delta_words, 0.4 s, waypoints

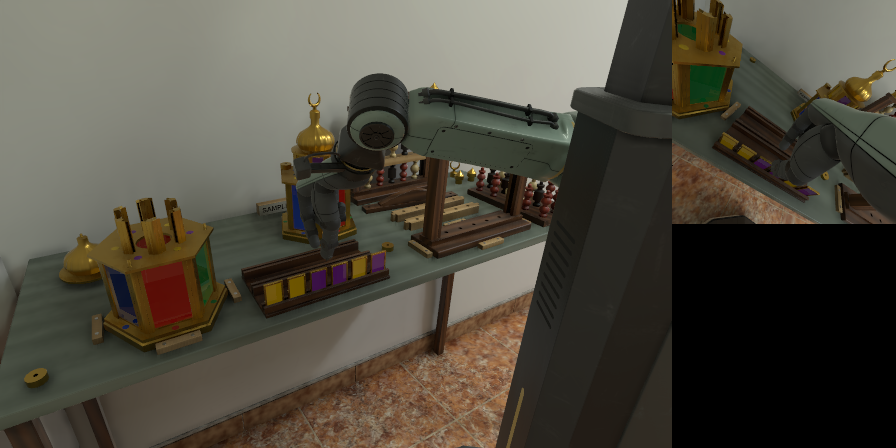R -27 321 593, -1 100 0, -48 0 88, 10, tips 20 36 149, 21 77 150, 7 52 89, -13 49 80. Base. Camera 423, 0 43 90, 100 1 0

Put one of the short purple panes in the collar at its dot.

R right 5 down 10 tipaway 1 close 10t501510498i502489498m501500498r500500497 B500500500
